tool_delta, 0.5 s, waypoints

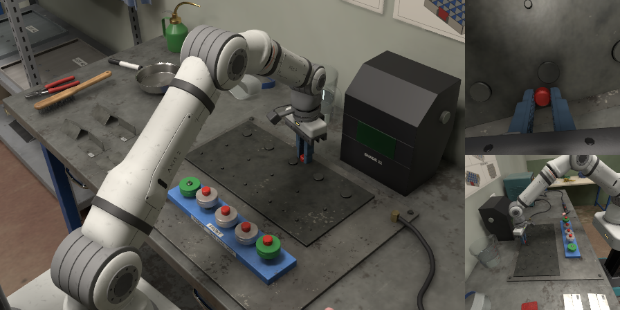R 133 889 1140, 0 100 0, -49 0 87, 19. Base. Camera 1823, -3 61 79, 100 5 0

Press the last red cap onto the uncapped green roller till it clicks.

R565507452500499498481 B500500500
